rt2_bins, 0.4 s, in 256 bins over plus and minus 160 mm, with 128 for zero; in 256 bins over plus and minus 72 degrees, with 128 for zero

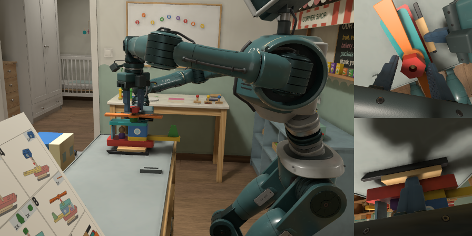R 504 -54 46, -5 65 -75, -100 -9 -2, 0. L 500 -8 166, 0 1 -100, -56 -83 -1, 48. Base. Camera 229 1005 391, 11 -96 -24, -99 -13 3

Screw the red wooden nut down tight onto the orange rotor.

0 128 128 128 128 128 128 254 127 128 126 129 129 212 144 128 128 128
